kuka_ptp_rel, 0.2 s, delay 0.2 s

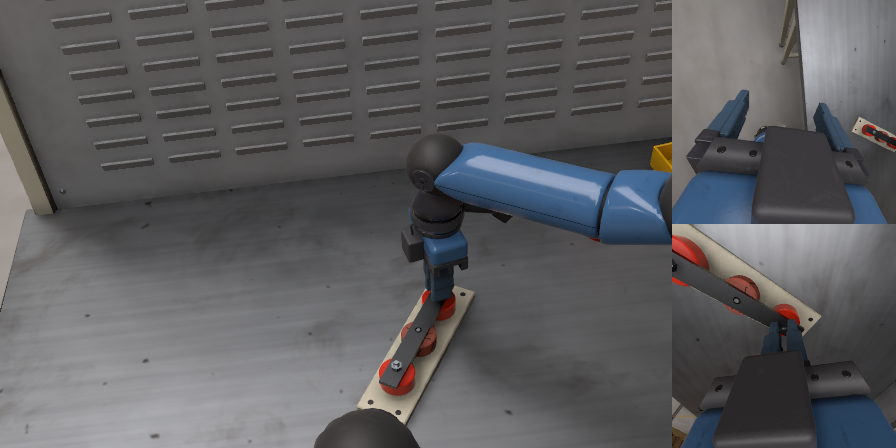R joints -12 41 45 0 -87 -48, 650 -94 62, 0 0 -100, 87 -50 0, 12. L joints 28 8 137 0 -115 5, 444 408 284, 45 24 -86, 53 -85 4, 94. Torso joints 785. Base. Camera 103 570 1002, 54 -49 -68, -72 -69 -9

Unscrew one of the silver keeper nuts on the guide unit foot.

R: PTP_REL {A1 0.05, A2 0.60, A3 -1.11, A4 0.10, A5 0.04, A6 -24.90}
R: GRIP(0.2)
